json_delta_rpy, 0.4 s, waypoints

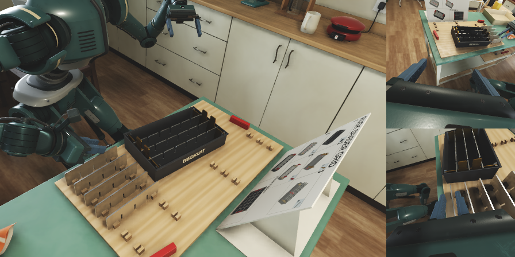R 302 -342 96, 36 71 -61, 89 -46 -1, 24. L 377 256 228, 46 -69 -56, -83 -55 0, 110. Base. Camera 625 -815 633, -11 77 -63, 96 24 12

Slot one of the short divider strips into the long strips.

{"right": {"position": {"x": 0.0, "y": 0.3, "z": -33.4}, "rotation": {"roll": -0.6, "pitch": 0.0, "yaw": 0.0}, "grip": 0.16}, "left": {"position": {"x": -0.1, "y": 0.2, "z": 0.1}}, "base": {"forward": -0.1, "left": 0.0, "turn_left": 0.0}}
